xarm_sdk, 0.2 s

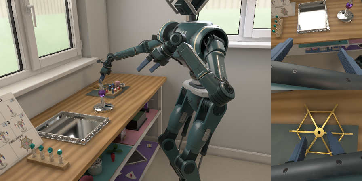R 467 -646 74, 39 -20 -90, -49 -87 -2, 48. L 388 194 356, 59 -43 -68, -76 -60 -27, 110. Base. Camera 792 1293 660, -29 -90 -33, -95 31 -3
right.set_servo_cartesian([466.7, -646.4, 73.7, -178.8, -25.8, -29.9])
right.set_gripper_position(373)
left.set_servo_cartesian([387.9, 193.7, 355.8, -158.4, -42.8, -66.8])
left.set_gripper_position(850)
base.move(0.0, 0.0, 0.0)

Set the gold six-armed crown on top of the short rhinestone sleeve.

right.set_servo_cartesian([468.2, -653.9, 69.3, -179.4, -26.6, -30.3])
left.set_servo_cartesian([387.8, 193.9, 355.8, -158.4, -42.8, -66.8])
